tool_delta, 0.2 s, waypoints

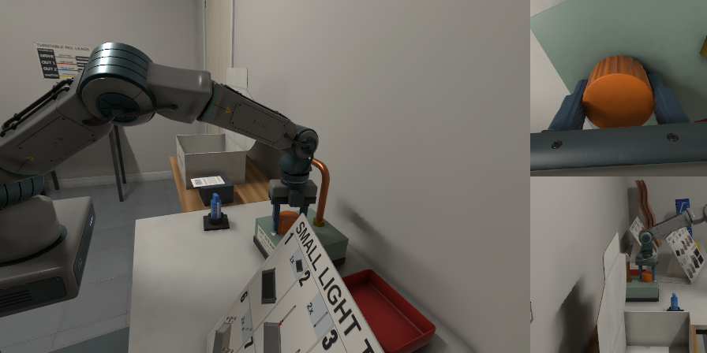R 86 357 556, 0 100 0, 99 0 16, 57. Camera 462, 3 38 93, 100 -7 0

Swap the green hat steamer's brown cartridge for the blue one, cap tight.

R500500500500500476490
